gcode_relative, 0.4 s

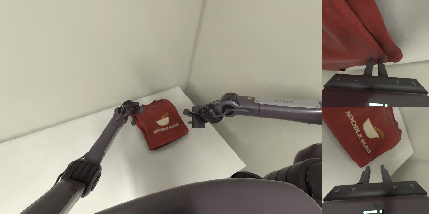R 462 -286 962, 49 8 -87, 85 -28 45, 30. L 684 -13 862, 53 -20 -82, 35 94 0, 14. Base. Head -15 50. Camera 130 -23 1537, 62 -17 -77, -26 -97 0

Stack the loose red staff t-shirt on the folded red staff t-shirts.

T2 G91 G1 X-0.8 Y2.1 Z0.4 A0.0 B0.0 C0.0 S13.9
